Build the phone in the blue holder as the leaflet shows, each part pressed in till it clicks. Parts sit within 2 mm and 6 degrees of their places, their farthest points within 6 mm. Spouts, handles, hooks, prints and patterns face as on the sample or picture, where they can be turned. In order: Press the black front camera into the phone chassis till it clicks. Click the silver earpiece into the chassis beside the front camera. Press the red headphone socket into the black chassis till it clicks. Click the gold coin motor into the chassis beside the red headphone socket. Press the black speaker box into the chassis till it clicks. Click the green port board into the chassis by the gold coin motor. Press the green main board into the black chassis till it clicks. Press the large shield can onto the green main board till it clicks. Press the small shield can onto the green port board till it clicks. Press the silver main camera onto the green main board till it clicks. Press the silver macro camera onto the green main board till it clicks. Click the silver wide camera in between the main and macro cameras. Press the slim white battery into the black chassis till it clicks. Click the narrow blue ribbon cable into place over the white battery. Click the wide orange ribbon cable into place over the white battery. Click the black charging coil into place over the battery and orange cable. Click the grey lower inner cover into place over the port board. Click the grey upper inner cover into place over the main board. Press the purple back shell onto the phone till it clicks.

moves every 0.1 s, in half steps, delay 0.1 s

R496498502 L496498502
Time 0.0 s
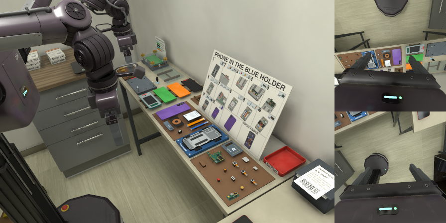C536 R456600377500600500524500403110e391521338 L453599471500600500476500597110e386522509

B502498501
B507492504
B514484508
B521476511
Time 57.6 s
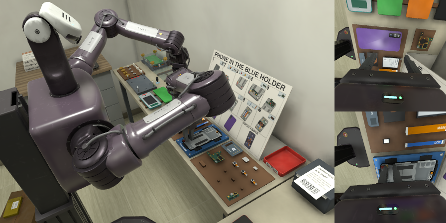C536 R504676443500600501589500545014e517578375 L501659499500600500589500546081e431565507

hold
hold
hold
R498510496
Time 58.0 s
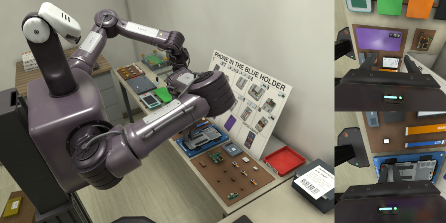C536 R504676443499600501589501545014e517578375 L501659499500600500589500545081e431565507

R498496496
R500488496
R496480500500500498509
R487480513
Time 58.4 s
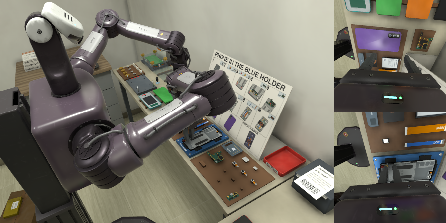C536 R504674443499600500589500545014e517577375 L502660500499600500589501546081e431565507

R480486529
R471494550e475500552
R464498562e466502564
R467502554
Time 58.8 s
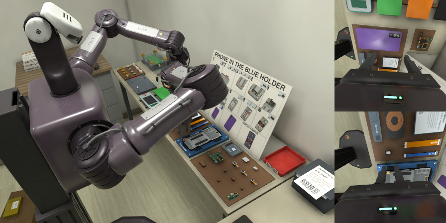C536 R499672451500600500589500546023e514576382 L501659499500600500589500546081e431565507

R474504538
R485504521
R494502508
R498500500
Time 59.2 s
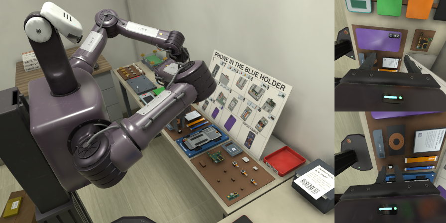C536 R494673460500600500589500546023e508578391 L501659499500600500589500546081e431565507

hold
hold
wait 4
R500506498
R500514500
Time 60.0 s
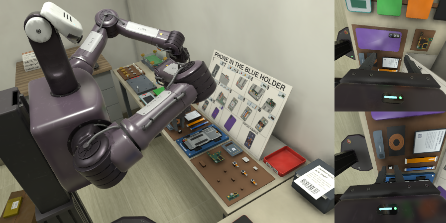C536 R494673460500600500589500546023e508578391 L501659499500600500589500546081e431565507

R498514498
R498510496
R498508496
hold
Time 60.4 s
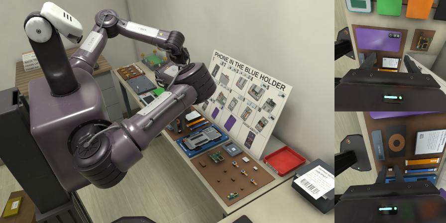C536 R494676460500600500589500546023e508580392 L501659500500600500589500546081e431565507

R500500498
R500500498500500500490
hold
hold
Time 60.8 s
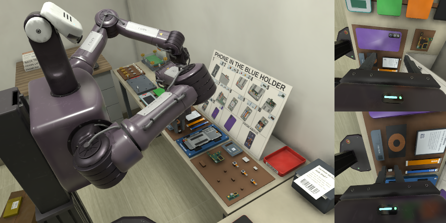C536 R494677460500600500589500546023e508580392 L501659499500600500589500546081e431565507

hold
hold
hold
hold
R498498498502500500496
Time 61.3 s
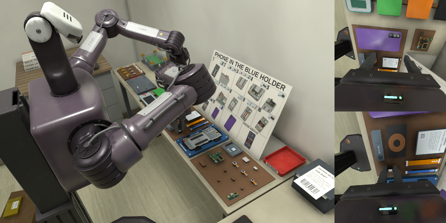C536 R494677460500600500589500546016e508580392 L501659499500600500589500546081e431565507

hold
hold
R500488496
R502478494
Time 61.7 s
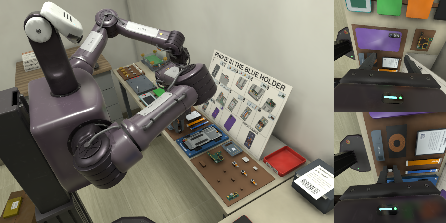C536 R494677460500600500589500546016e509580392 L501659499500600500589500546081e431565507

R507478480
R512484461
R522486439
R529486422e530482436
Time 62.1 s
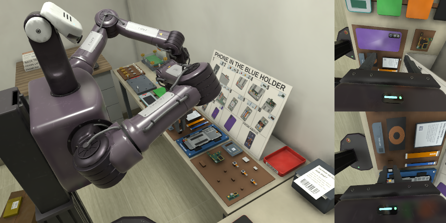C536 R496672454500600501589500546016e511578387 L501659500500600500589500546081e431565507

R531492416
R529498418
R524504432498500500500
R517506453
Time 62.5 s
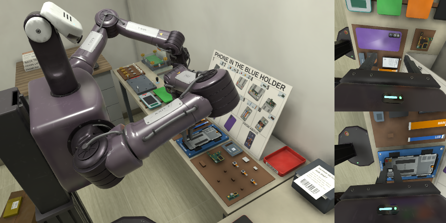C536 R504672436500600501589500545016e519575368 L501659499500600500589500546081e431565507

R508504471
R503502486
R502500492
hold
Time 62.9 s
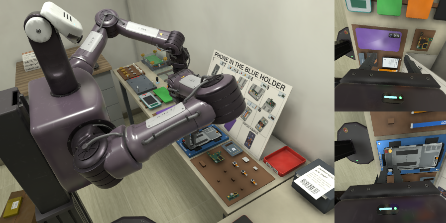C536 R505672432500600500589500546016e520575365 L501659499500600500589500546081e431565507

hold
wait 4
R498506498
R498512498
R500512498
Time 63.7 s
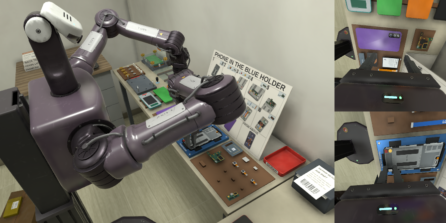C536 R505674432500600500589500545016e520576365 L501659499500600500589500546081e431565507

R500508498
R498504498
R498502498500500500510
R498500498500500500505
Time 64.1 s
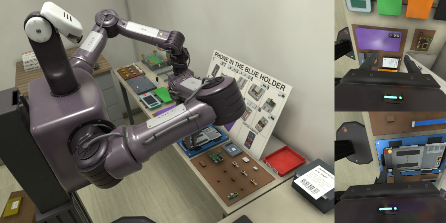C536 R505675432500600500589500546016e520577365 L501659499500600500589500546081e431565507

hold
hold
hold
hold
hold
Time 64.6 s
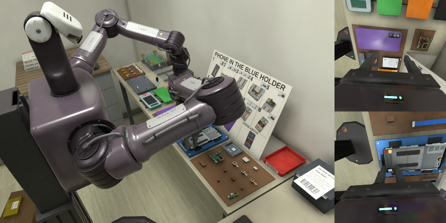C536 R505675432500600500589500545026e520577365 L501659499500600500589500546081e431565507

hold
hold
R498496498
R500492500
R510492503
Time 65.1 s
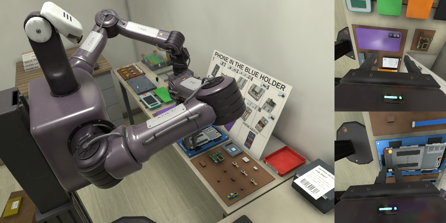C536 R505675432500600500589500545021e520577365 L501659499500600500589500546081e431565507

R520496507e496494506
R516502505
R504504502
R498510498
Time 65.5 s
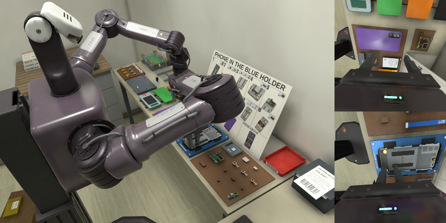C536 R508675433500600500589500546021e520576366 L501659499500600500589500546081e431565507

R498514496
R500520496
R500524496
R500526496
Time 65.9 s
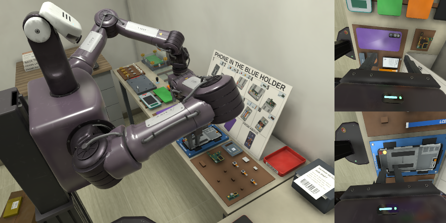C536 R508675434500600500589500545021e520577367 L501659499500600500589500546081e431565507

hold
hold
hold
R500526496502500498500
hold
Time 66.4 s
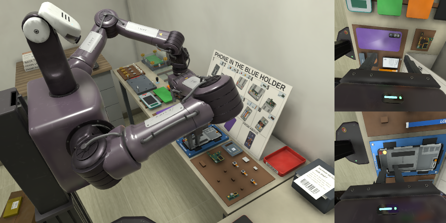C536 R508676434499600499589501545022e520577367 L501659499500600500589500546081e431565507

hold
R500516496
R498502496
R498492496
R498484496502500498492
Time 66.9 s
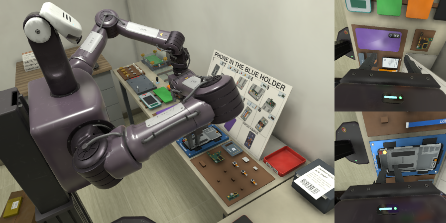C536 R508675434500600499589501545021e520577366 L502660500499600500589501546081e431565507

R503480486
R510486467
R523490445502502500500
R536490424500504500500e508490425
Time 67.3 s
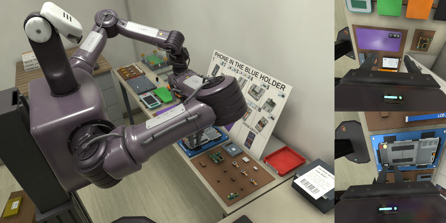C536 R511672427500600500589499545013e521575358 L501659500500600500589500546081e430565507

R539492412e503490416
R537494410500502500500e499494414
R537494410500502500500
R539496412500502500500
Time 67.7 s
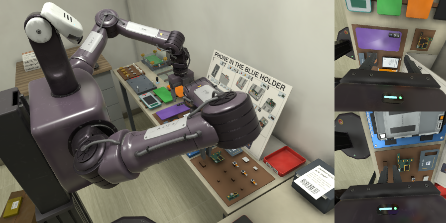C536 R519671410500600501590499543013e521573344 L502659499500600500589500546081e431565507

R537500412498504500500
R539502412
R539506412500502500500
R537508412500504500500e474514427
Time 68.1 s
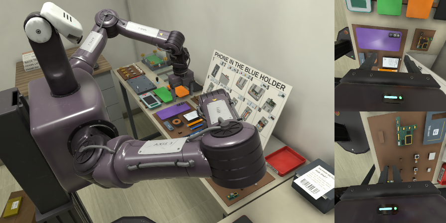C536 R529671388500600501591500541013e517577319 L502659499500600500589500546081e431565507

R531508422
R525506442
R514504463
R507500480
